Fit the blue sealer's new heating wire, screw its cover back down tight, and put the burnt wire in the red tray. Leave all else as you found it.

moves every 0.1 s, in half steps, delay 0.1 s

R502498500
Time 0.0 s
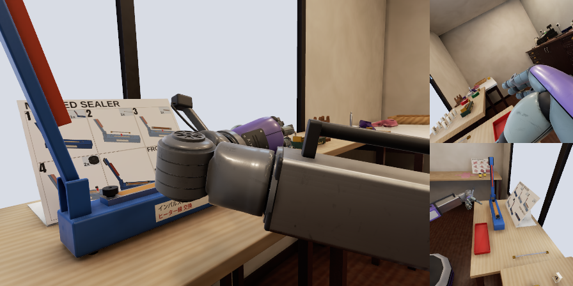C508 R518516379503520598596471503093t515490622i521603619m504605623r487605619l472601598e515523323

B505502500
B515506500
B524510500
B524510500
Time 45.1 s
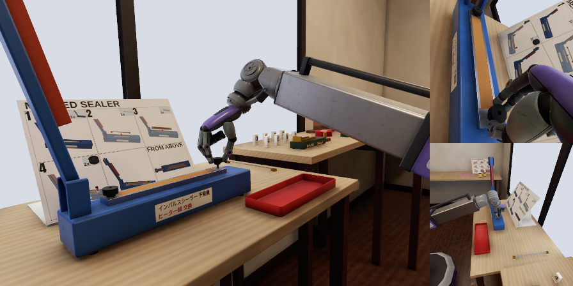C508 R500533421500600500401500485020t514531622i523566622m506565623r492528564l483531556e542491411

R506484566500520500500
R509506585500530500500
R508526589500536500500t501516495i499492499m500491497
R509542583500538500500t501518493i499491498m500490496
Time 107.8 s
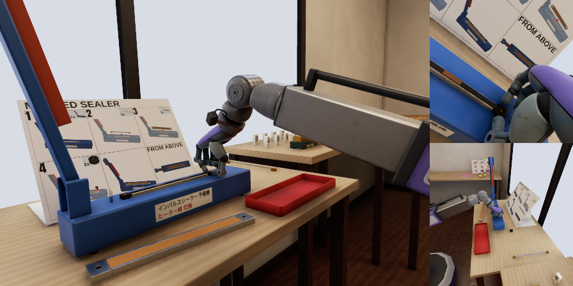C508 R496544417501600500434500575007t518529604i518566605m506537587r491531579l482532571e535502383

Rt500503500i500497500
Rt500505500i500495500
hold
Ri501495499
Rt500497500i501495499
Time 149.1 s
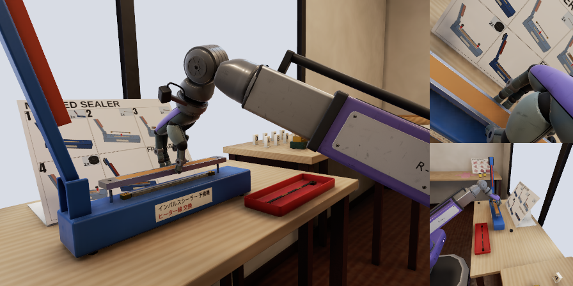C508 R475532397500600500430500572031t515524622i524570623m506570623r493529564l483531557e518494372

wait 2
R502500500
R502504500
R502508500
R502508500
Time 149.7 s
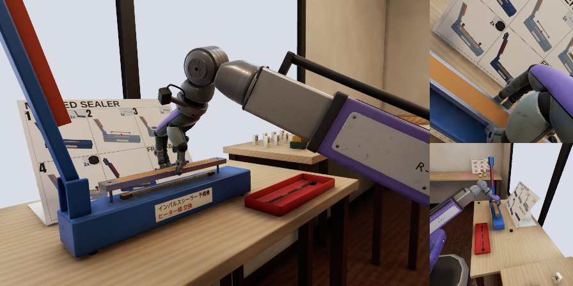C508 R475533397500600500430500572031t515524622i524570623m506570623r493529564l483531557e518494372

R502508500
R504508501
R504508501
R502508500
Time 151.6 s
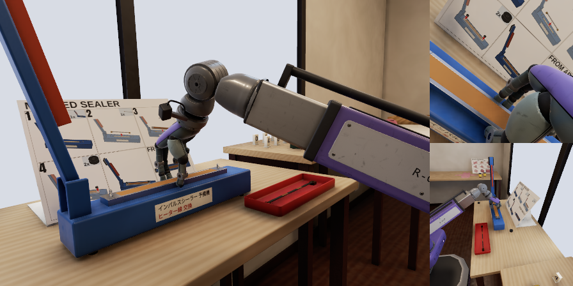C508 R475540397501600500430501572036t515521622i524572623m506572623r492529564l483531557e518500371

R502496500
R502480500t500496500i500504500m500504500r500500505l500499505
R502462498502500502500t500496500i500505500m500505500r500499506l500499507
R499464484502498511500i500505500r499501509l500500506
R496476465503496519500t500501500i500499500m501500500l500501504
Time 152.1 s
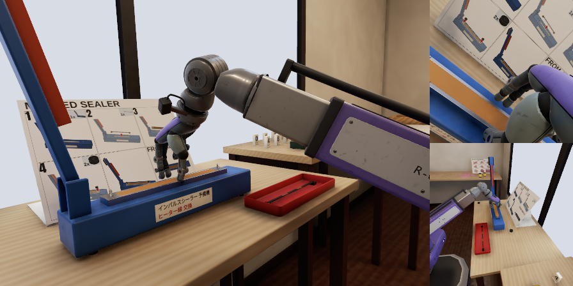C508 R475536396501600500430500572044t515518622i524576623m506576623r492529568l483530560e518497371

R493488440505494527500i500498500m500498500r499502505l500501503
R490494423506492534500i500498500r500502505l500502507
R486498408508488536500m500499500r500501504
R483502401508486534500t500501500
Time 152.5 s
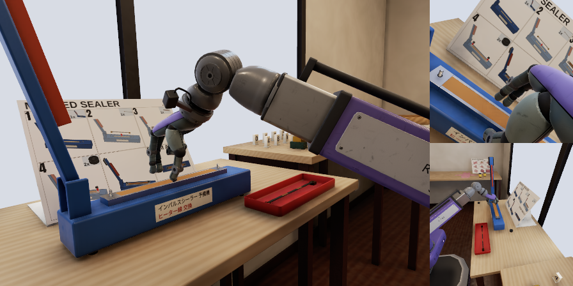C508 R472533385483598504429485569043t515518622i524576623m506576623r492531575l482531566e525499361

R477506400510484526500
R475508402509484520500l500500501
R477510402506482511500
R479514403504482501500
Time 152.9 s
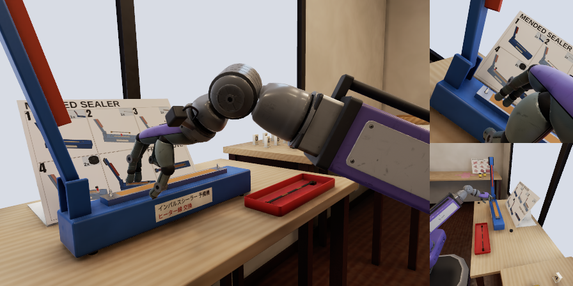C508 R467534365464593508427466559042t515519622i524576623m506576623r492531578l482532570e530508345

R481516405504482491500
R479518405503482484500
R476522406500484476500
R474526410498484467500
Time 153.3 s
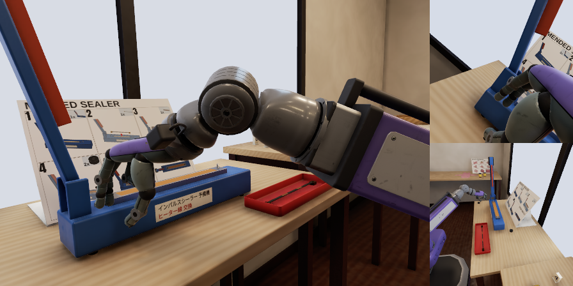C508 R462537344467594507418468548042t515519622i524576623m506576623r492531579l482532570e527509332

R476534418494486464500
R480540431492490464500
R486540455493494470500
R492534478496496479500
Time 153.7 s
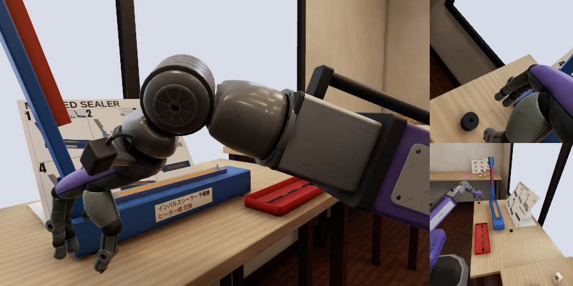C508 R458545327490599502409490541042t515519622i524576623m506576623r492531579l482532570e513507321

R497518493498498489500
hold
hold
hold
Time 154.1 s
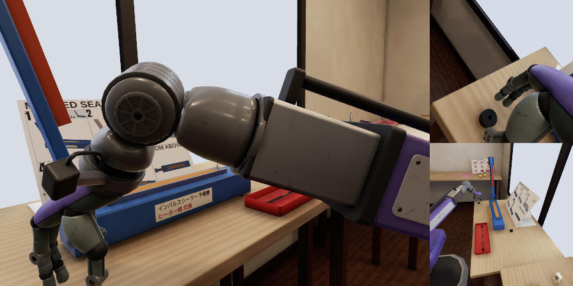C508 R457550324500600500408500539042t515519622i524576623m506576623r492531579l482532570e508508319

R502506500
R500514500t500506499i500497500m500497500r500500498
R500520500t500501500i500499500m500499500r500500499
R502522500t500503500i500498500m500499500
R502518500t501508498i499495499m500496499r500499497l500500498
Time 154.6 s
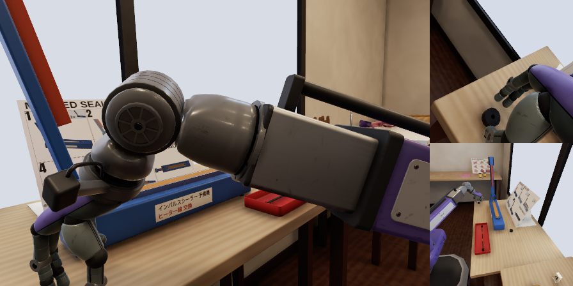C508 R457552323500600500408500539037t515522621i524574623m506574623r492531578l482532570e508510319

R502514500t500502500i500497500m500497500r499500500l500500501
Rt500504500i500495500m500494500
Ri501493501m500493501r500501501
Ri500497501m500496501
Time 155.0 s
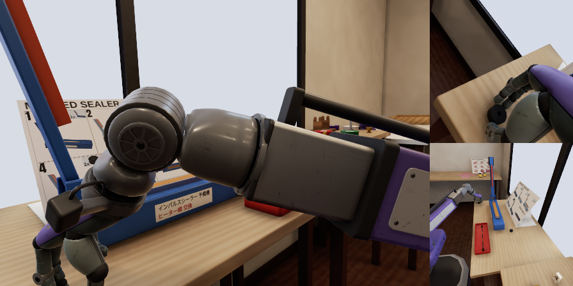C508 R457556323500600500408500539031t515525621i523571623m506571622r491531578l482532570e508513319

Rt500503501i500495500m500496500
Ri500497500m500497500
R502494502t500504501
R507480505500498500500t500504498i500495499m500498499r500499499
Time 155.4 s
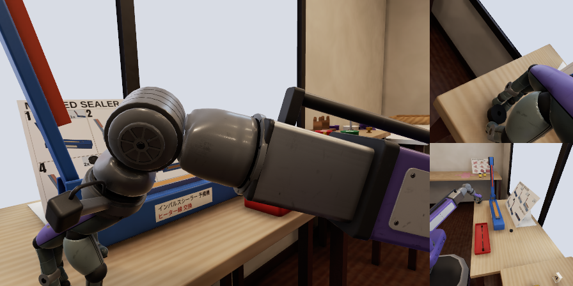C508 R457556323500600500408500539023t515527622i524565623m506566623r491532578l482532571e508513319

R519466518500496500500t501513495i499492498m500494497r500499496l501500497
R538454539500490500500t502520492i498489497m499490496l502499496
R550446560500482500500t502521492i498489497m499490496r500499496
R549442580500474500500r500499496l502499496
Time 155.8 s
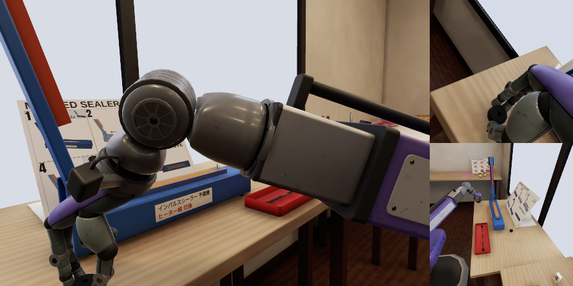C508 R461550327500600500407500536020t515529621i524563623m506564622r492531576l482532568e512508323

R532442591500468500500r500499496l501499496
R512442600500464500500r500499496
R490446602500464500500t502519493m500490496r500499496l501499496
R468450600500464500500r500499496
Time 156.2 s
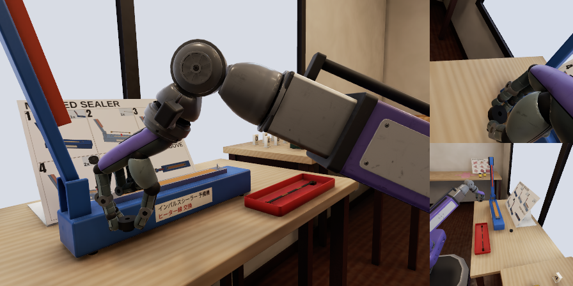C508 R468538345500600500401500515019t515530621i524563623m506564622r492530572l483530563e518499343

R452458595500466500500
R439464589500470500500r500499496l501501498
R434474575500476500500
R443488555500486500500r500499496
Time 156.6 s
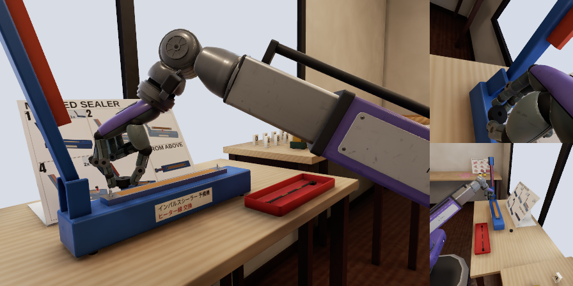C508 R458529365500600500400500490019t515530621i524563623m506564622r492529569l484530560e507490365

R461498536500492500500r500500496l500501499
R483500517
R497498506
hold
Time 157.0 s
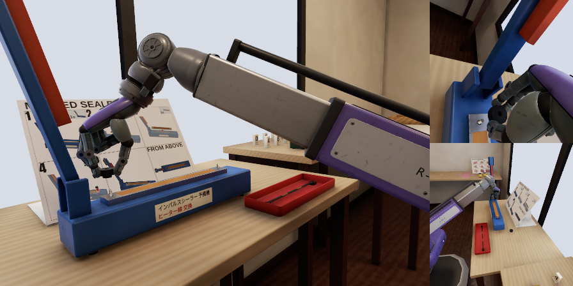C508 R449528373501600499402500482019t515530621i524563623m506564622r492528566l483531558e497488375

Rr500500497l501500500
hold
hold
R507508497
R510522492
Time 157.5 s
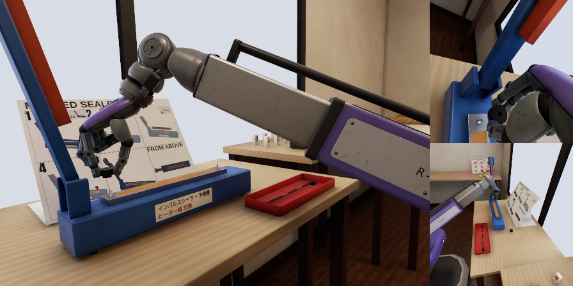C508 R449528373500600500402500483019t515530621i524563623m506564622r492528564l483531557e497488375

R510528492
R507524495
R506518499
R504514499
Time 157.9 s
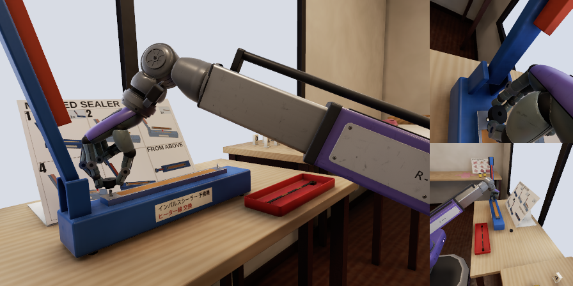C508 R450533372500600500402500483019t515530621i524563623m506564622r492528564l483531556e499493374

R502510500
hold
hold
R502498500500542500500
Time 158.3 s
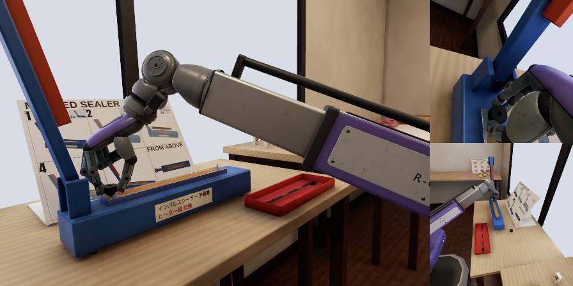C508 R451535372500600500402500483019t515530621i524563623m506564622r492528564l483531556e499495373

R502498500502584500500
R502498500502608500500
R502498500502612500500
R502498500502616500500
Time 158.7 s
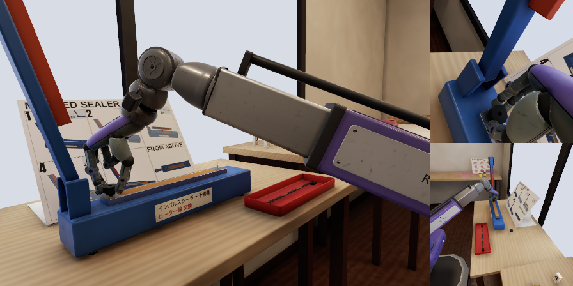C508 R451535372501600500405501530019t515530621i524563623m506564622r492528564l483531556e500495362

R502498500502616500500t502515495i498492498m500492497r499500499
R502498500502616500500t501505498i499497499m500497499r500500499
R502498500502602500500t500499500i500501500m500501500r501500500l501500500
R502498500502524500500r501500500l501500500
